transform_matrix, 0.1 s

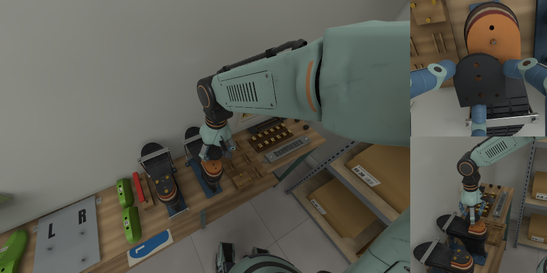R 337 231 1049, 0 -2 -100, 6 100 -2, 55, tips 0 -35 147, 31 18 147, -30 18 146. Base. Camera 45 221 1519, 59 9 -80, 14 -99 0
matrix: -0.998 0.061 0.003 0.337 0.061 0.998 -0.016 0.231 -0.004 -0.015 -1.000 1.049; gripper: 0.055; thumb: 0.000 -0.035 0.147; index: 0.031 0.018 0.147; middle: -0.030 0.018 0.146
base: 0.000 0.000 0.000

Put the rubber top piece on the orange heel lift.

matrix: -0.998 0.060 0.000 0.331 0.060 0.998 -0.015 0.234 -0.001 -0.015 -1.000 1.049; gripper: 0.040; thumb: 0.000 -0.029 0.145; index: 0.024 0.014 0.145; middle: -0.025 0.014 0.145
